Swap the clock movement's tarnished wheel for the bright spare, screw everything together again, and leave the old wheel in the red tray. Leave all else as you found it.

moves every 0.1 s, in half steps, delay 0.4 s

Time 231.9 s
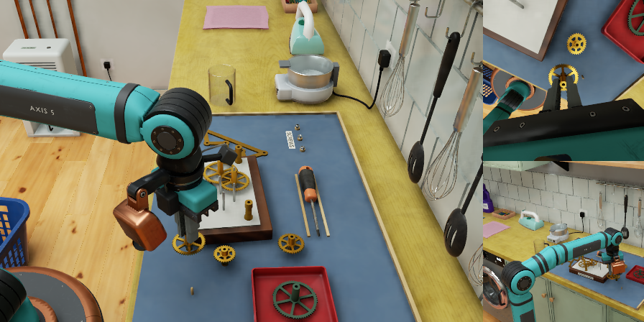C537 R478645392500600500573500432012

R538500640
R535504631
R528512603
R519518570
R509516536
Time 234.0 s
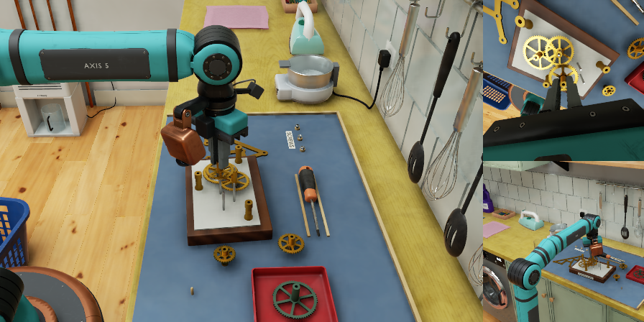C537 R490643434500600500573500432012

R497530500
R497548500
R497552500
R497546500
R497534500
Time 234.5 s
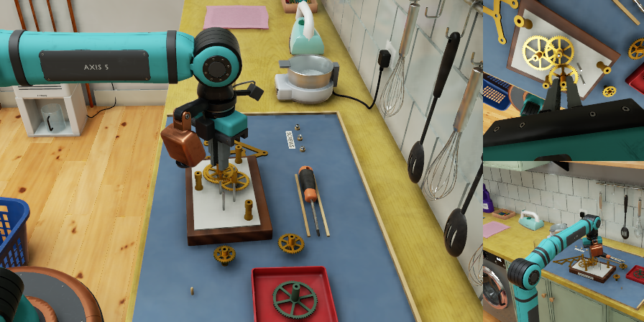C537 R490645434500600500573500432012

hold
R497506500
hold
hold
R497498500500500500511
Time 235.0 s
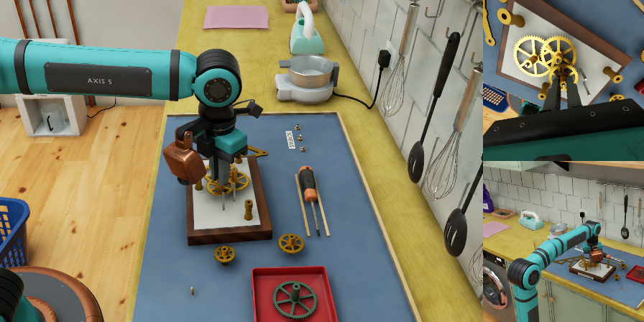C537 R490654434500600500573500432012

hold
hold
R500498500
R500488500
R500472500
R506454492
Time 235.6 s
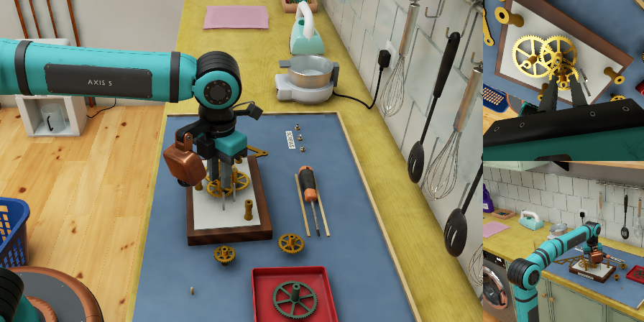C537 R490654434500600500573500432023

R519446479500498500500
R543452458500496500500
R570468435500494500500
R592484413500492500500
R603492402500490500500
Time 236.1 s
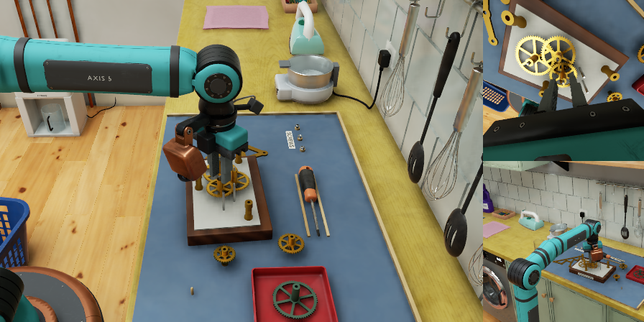C537 R490650433500600500573500432023

R604498400500490500500
R604502400499490498500
R595518408499492498500
R580544423499494498500
R557562446
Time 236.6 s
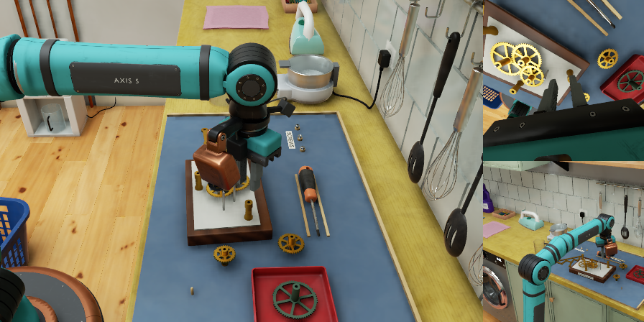C537 R509645416500600501577501436023

R531566471499498498500
R510550487
R500530497
hold
hold
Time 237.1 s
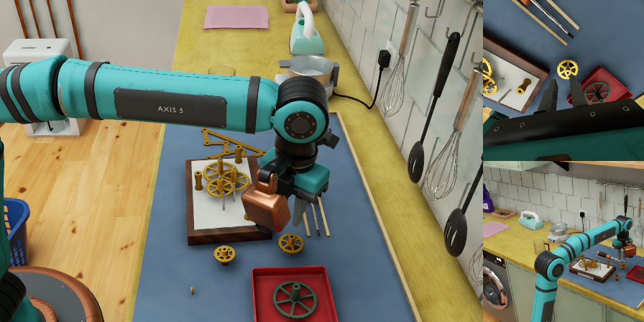C537 R525654402500600501580500440023

hold
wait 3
R500496503
hold
hold
hold
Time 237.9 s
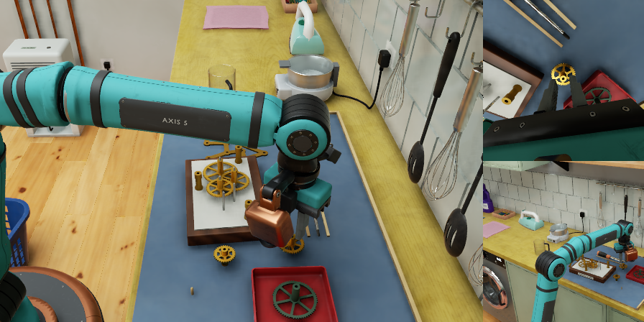C537 R525658401500600500580500440023

hold
R498508501
R498520501
R498528501
R497526502
R496516501
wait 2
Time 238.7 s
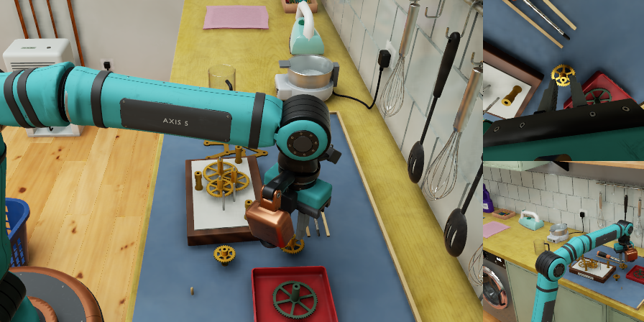C537 R525659402500600500580500440023

R498498501500500500495
hold
R498498501500500500495
hold
R498498501500500500496
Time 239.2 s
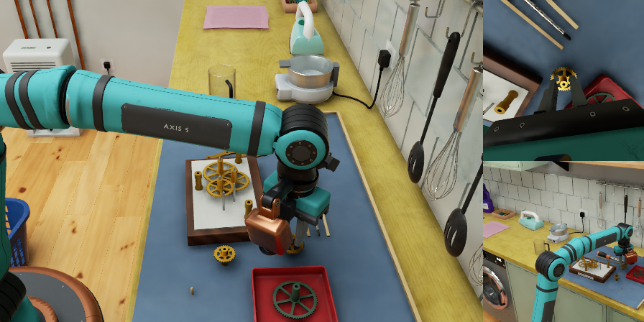C537 R525663402500600500580500440022

hold
R498494501
R498480501500500500505
R498458501
R497424500
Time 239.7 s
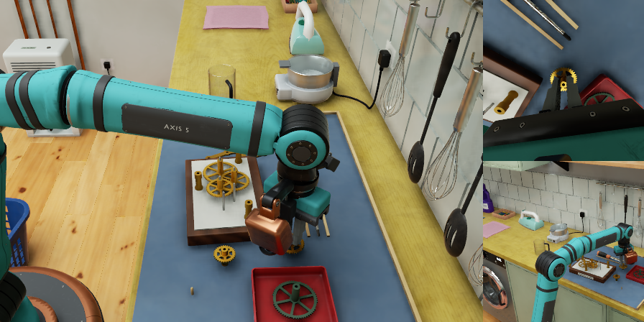C537 R525663402500600500580500440012

R496398501
R486386511
R470392527
R446420551
R426448571
R409474586
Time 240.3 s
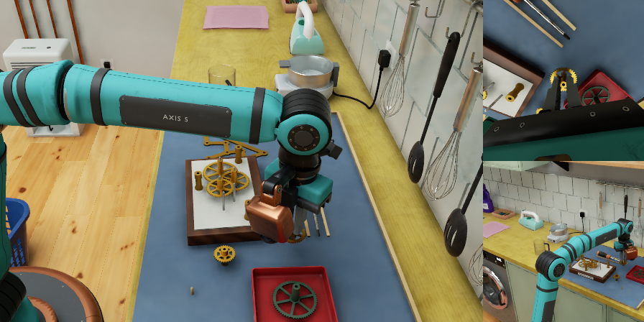C537 R525651402500600500580500440012

R404488592
R405498589
R411504582
R433512563
R454516542
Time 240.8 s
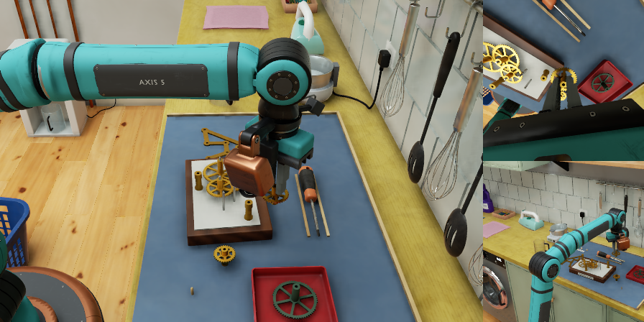C537 R515638412500600500580500440012

R476514521
R489508508
hold
hold
hold
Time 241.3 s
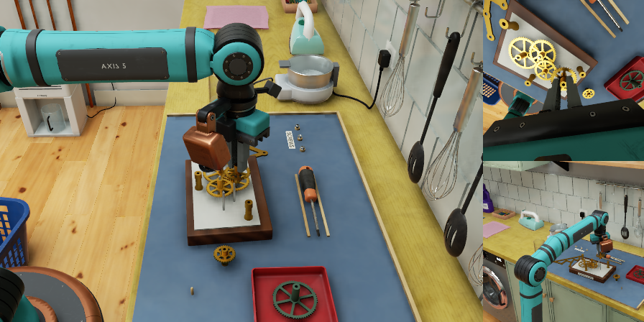C537 R498640427500600500580500440012

hold
R498502501
R498506501
R498508501
hold
R497502500
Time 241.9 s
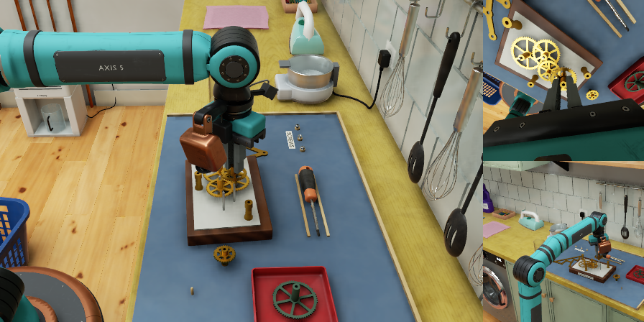C537 R497641428500600500580500440012

hold
R499502498
R500502500
hold
hold
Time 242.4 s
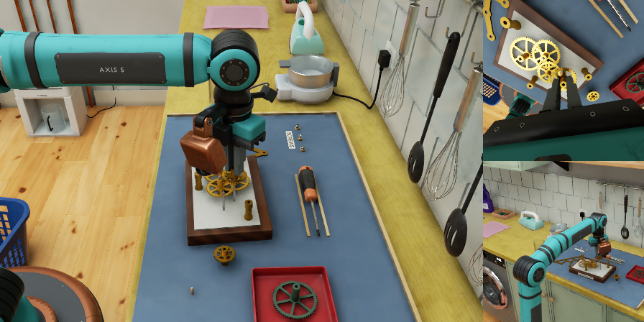C537 R497642428500600500580500440012

hold
R497514500
R497530500
R497548500
R497552500
R498546501
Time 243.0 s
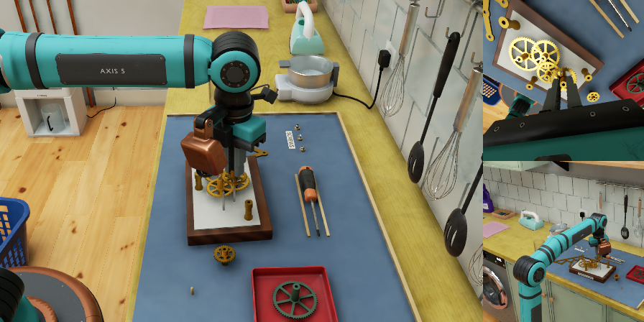C537 R498643428500600500580500440012

R497534500
R498518501
hold
hold
hold
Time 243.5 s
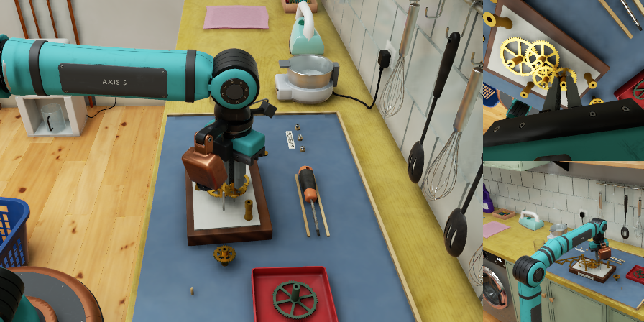C537 R498653428500600500580500440012

R497498500500500500511
hold
hold
hold
R498488501
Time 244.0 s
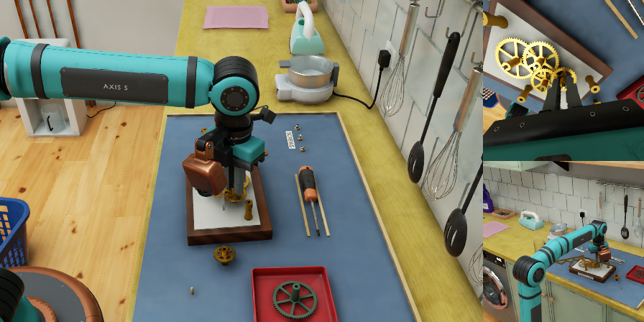C537 R497654428500600500580500440022

R498470501
R497454490500492500500
R496446471500480500500
R492452439500458500500
R487468404500432500500
R483484374500412500500
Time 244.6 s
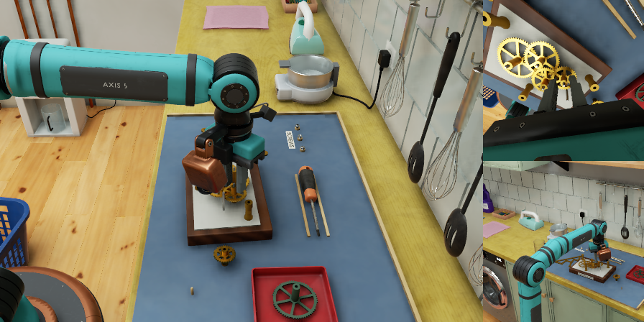C537 R497651428500600500580500440023

R481496360500402500500
R481516367500408500500
R484542389500422498500
R489562422498444498500
R493568455498468500500
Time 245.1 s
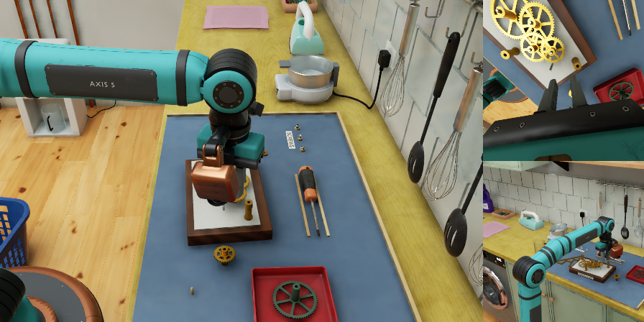C537 R495645409500600501598500482023

R495552481498486500500
R497530495
hold
hold
hold
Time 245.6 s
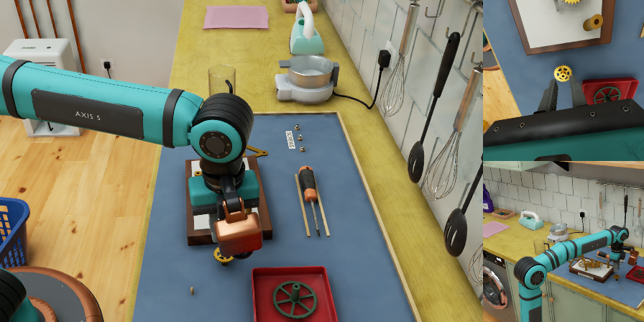C537 R494656393500600500598500521023

R498510502
R497520503
R497528503
R500528502
hold
hold
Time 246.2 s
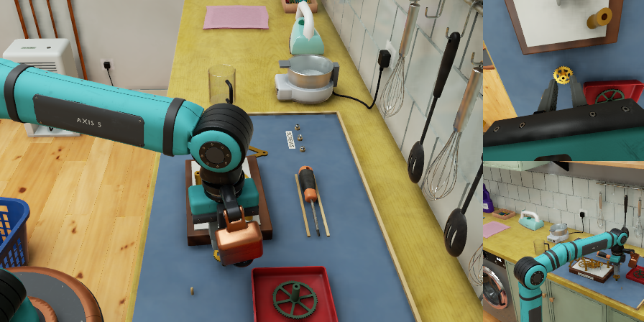C537 R493658393500600500598500521023

R498500502
R498498502500500500495
hold
hold
R498498502500500500495
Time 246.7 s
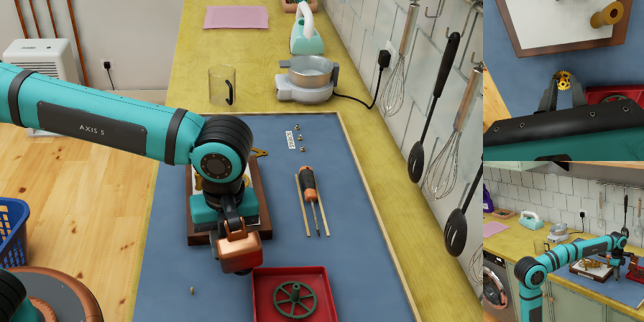C537 R494663393500600500598500521023

hold
R498498502500500500496
hold
R498498500500500500497
R498494500500500500497
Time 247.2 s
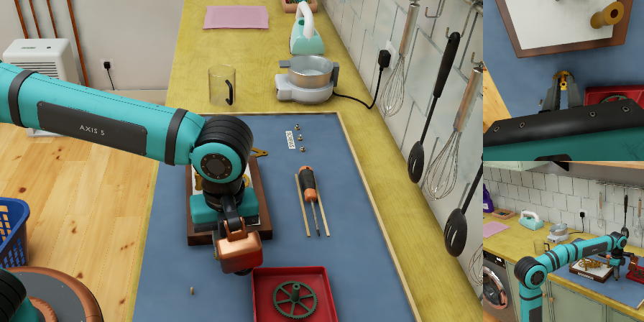C537 R493663393500600500598500521013

R498478500500500500497
R498456502500500500497
R498424502500500500497
R497398505500500500497
R498386520500500500497
R497392540500500500497
R496420575500500500497
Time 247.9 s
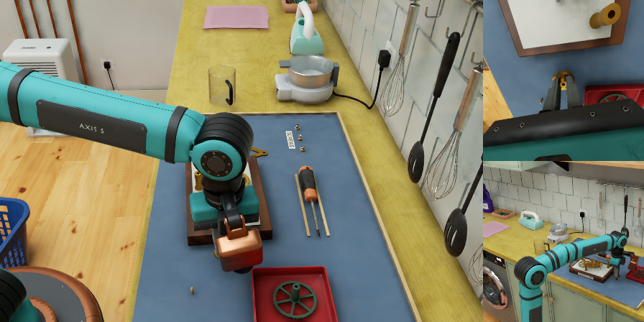C537 R493659393500600500598500521012

R494450603500500500497
R492478621500500500497
R491496619500500498497
R492510594500500498497
R494518564500500500497
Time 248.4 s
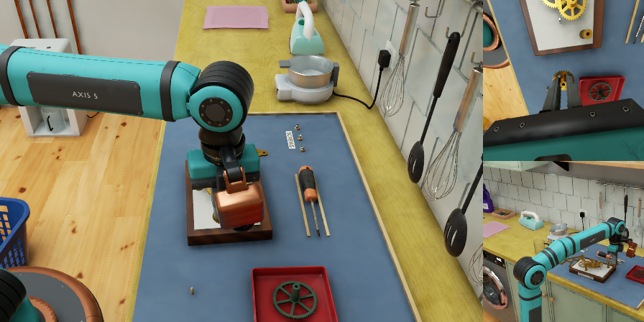C537 R493639401500600500598500521012

R497516532500500500497
R499510514502500500497
R498500502502500500497
R498496500502500500497
R498496500500500500497
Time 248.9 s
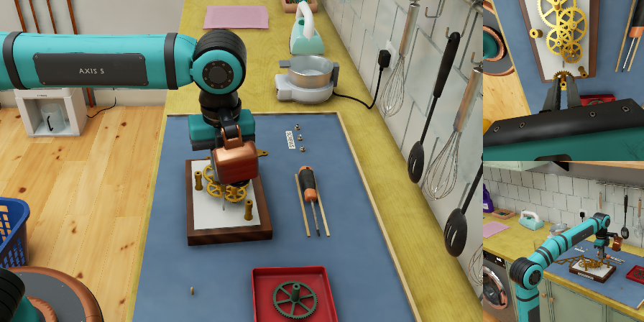C537 R492640421500600499598500521012

R498498500500500500497
R498498500500500500497
R498498500500500500497
R498498500500500500497
R496498499500500500497
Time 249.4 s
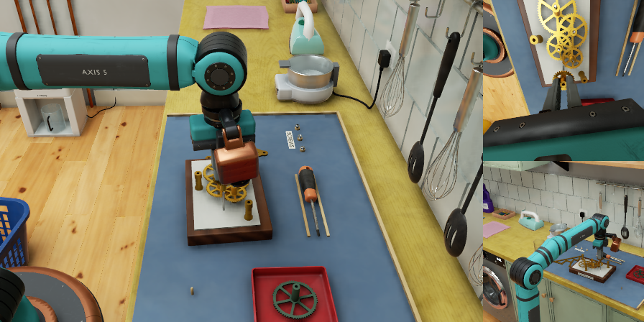C537 R492641421500600500598500521012

R496498499500500500497
R498498500500500498497
R498498500500500498497
R498498500500500500497
R498496500500500500497
R498500500500500500497
R498506500500500500497
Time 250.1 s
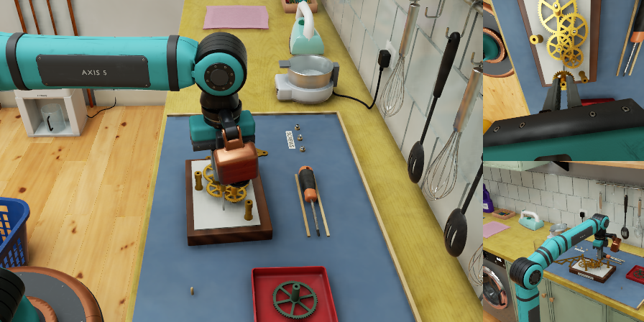C537 R492641421500600500598500521012

R496508499500500500497
R498508500500500500497
R498504500500500500497
R498502502500500500497
R498500502500500500505
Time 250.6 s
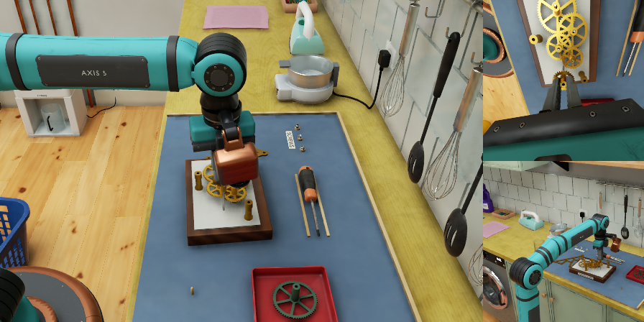C537 R492642421500600500598500521012

R498502500
hold
hold
hold
hold
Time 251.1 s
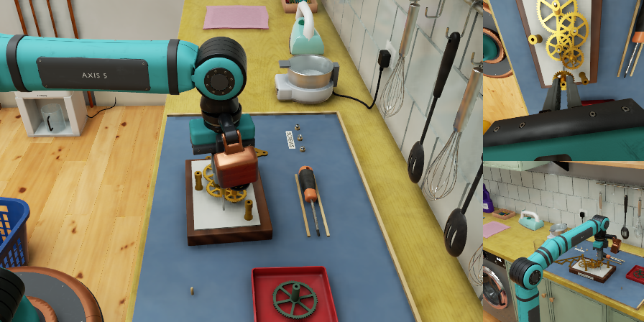C537 R492643421500600500598500521012

R498514500
R498532500
R498550500
R498552500
R498546500
R498532500
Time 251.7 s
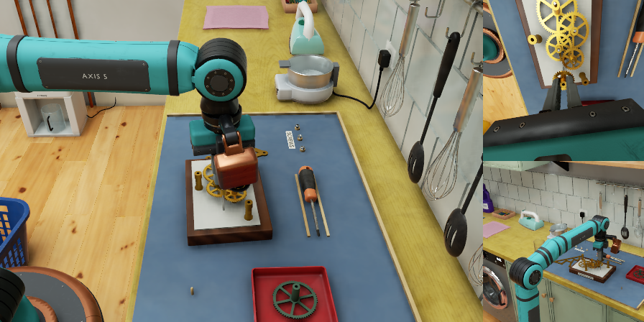C537 R492644421500600501598500521012

R498518500
hold
hold
hold
R498498500500500500511
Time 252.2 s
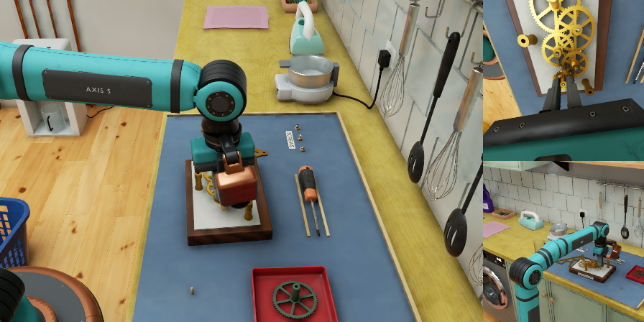C537 R492654421500600500598500521012

hold
hold
hold
R498488502
R498472502
R497456505500492500496
